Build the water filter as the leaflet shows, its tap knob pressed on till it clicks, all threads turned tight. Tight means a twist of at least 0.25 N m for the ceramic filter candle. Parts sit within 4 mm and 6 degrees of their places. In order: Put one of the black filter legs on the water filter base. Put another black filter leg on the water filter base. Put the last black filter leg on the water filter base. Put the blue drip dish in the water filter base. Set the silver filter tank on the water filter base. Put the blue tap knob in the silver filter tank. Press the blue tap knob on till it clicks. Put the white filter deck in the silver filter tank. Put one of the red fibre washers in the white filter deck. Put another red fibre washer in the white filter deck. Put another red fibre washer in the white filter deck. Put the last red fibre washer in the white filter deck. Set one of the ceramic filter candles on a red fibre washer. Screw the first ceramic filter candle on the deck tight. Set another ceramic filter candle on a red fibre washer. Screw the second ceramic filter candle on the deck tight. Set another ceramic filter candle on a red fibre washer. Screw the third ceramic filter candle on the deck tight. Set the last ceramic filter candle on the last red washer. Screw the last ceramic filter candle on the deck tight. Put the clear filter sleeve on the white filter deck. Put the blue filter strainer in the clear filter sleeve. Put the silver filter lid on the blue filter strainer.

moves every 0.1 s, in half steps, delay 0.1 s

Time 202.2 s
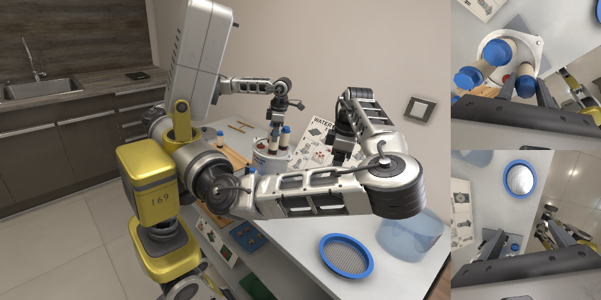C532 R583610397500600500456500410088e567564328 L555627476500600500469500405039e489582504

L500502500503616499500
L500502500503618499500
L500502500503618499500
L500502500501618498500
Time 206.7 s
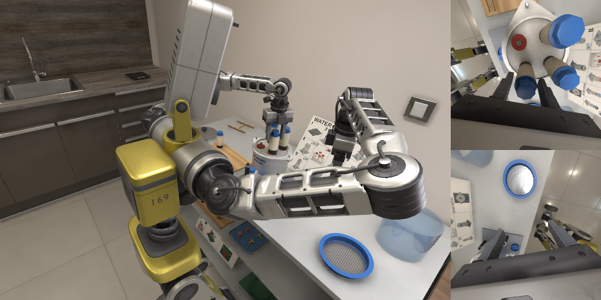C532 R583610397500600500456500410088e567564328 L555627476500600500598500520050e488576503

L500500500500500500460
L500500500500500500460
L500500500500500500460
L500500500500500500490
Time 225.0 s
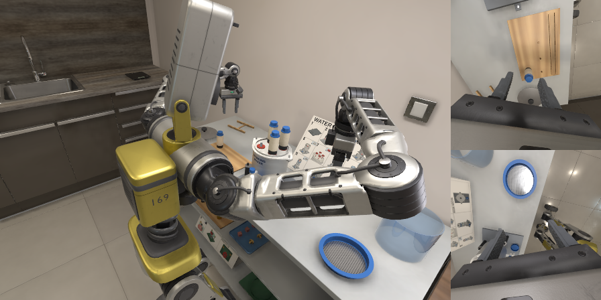C532 R583610397500600500456500410088e567564328 L510630551499600500403499477052e446586521

L458592573502440501500
L468604553502456501500
L481610535503472499500
L490592517503488499500
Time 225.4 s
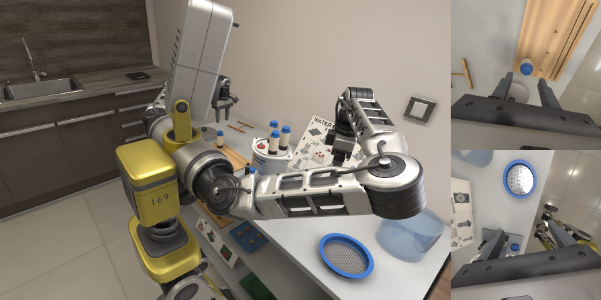C532 R583610397500600500456500410088e567564328 L500653568499600499424499435052e445594521

L497562505
L501532498500500500500
hold
hold
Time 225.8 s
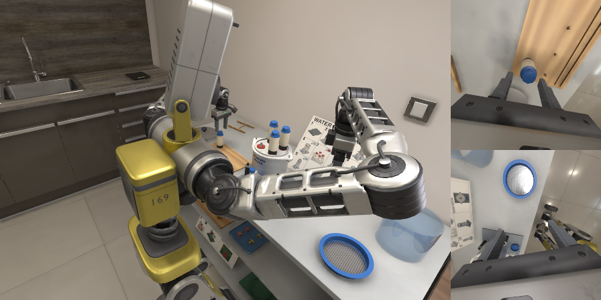C532 R583610397500600500456500410088e567564328 L499665569499600500426499432052e446600522

hold
L497504498
L494510494501498498500
L494514494
L495516497
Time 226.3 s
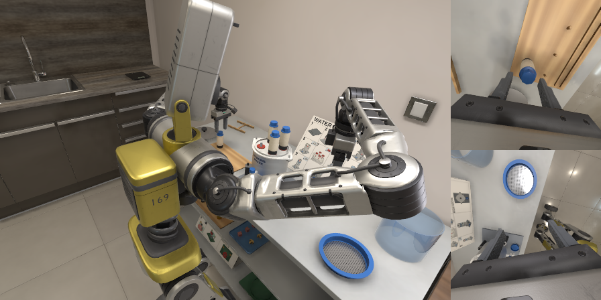C532 R583610397500600500456500410088e567564328 L499666569499600500427500432052e445600522

L498528499
L500540500
L500542500
L500532500
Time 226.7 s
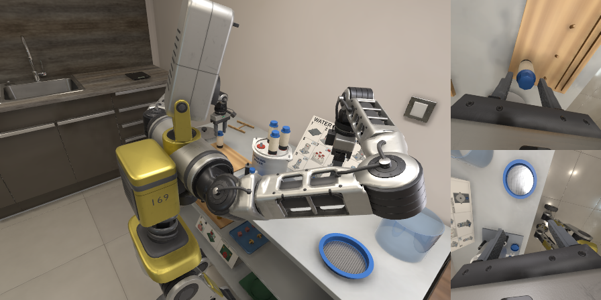C532 R583610397500600500456500410088e567564328 L498673568500600500427500432052e445602521

L502518501
hold
hold
hold
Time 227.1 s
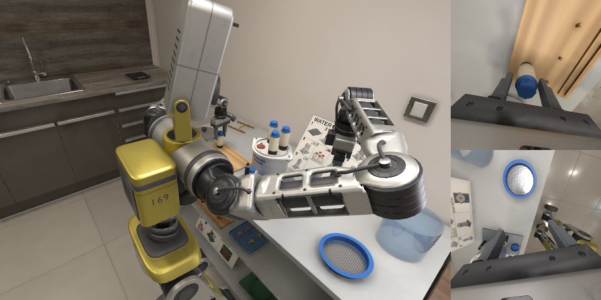C532 R583610397500600500456500410088e567564328 L498677568500600500427500432052e446604521

L500500500500498500460
L500500500500498500460
L500500500500500500460
hold
L500486500
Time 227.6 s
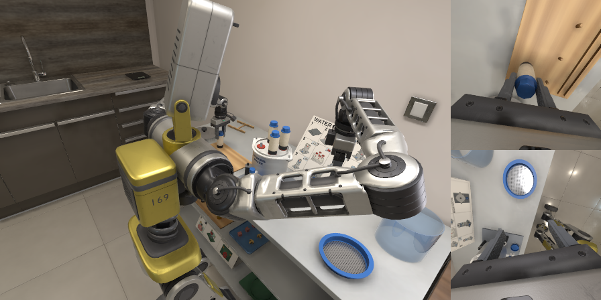C532 R583610397500600500456500410088e567564328 L498677568500600500428500431039e446604521

L500464500
L502434497500496500500
L506406490500490500500
L513392477498472499500
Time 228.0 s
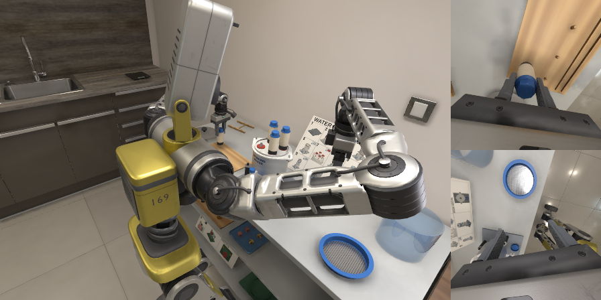C532 R583610398500600500456500410088e567564328 L498670568500600500428500430039e444601522

L520390463498446499500
L530400450500424500500
L538414436500410500500e501464498
L545430427500404500500e513464498
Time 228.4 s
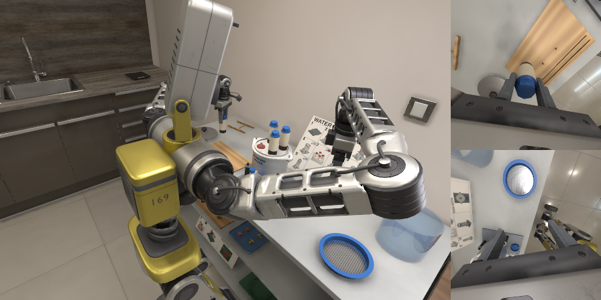C532 R583610397500600500456500410088e567564328 L502646560500600500459500409039e441593521

L548444421497404501500e520476497
L547458419497404501500e520484497
L549464420500402500500e523482496
L548468421500402500500e530480496
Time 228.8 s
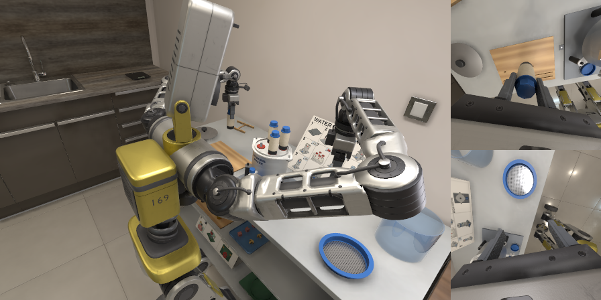C532 R583610397500600500456500410088e567564328 L511634546500600500522500402039e445587521

L547468419498402499500e537480495
L547468419498402499500e541478493
L549468420500404500500e545472488
L551466416500404500500
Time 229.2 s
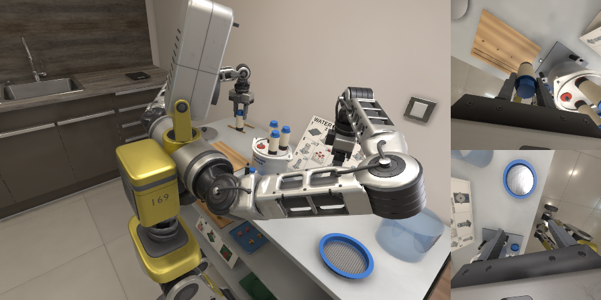C532 R583610397500600500456500410088e567564328 L522627528500600500582500443039e452583520

L551464412498402499500
L553464408498404499500
L558466404500410500500
L553480413499424502500
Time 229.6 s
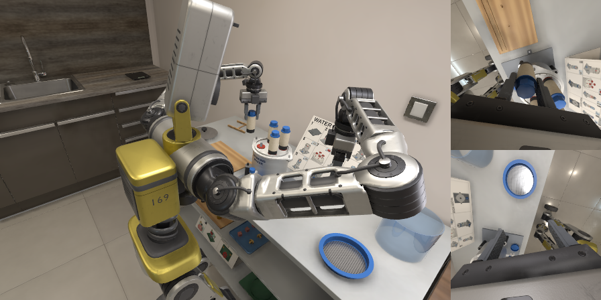C532 R583610397500600500456500410088e567564328 L535618506501600500598499521039e464576515

L541504429498446499500
L527522455498468499500
L511528481500486500500
L502522497
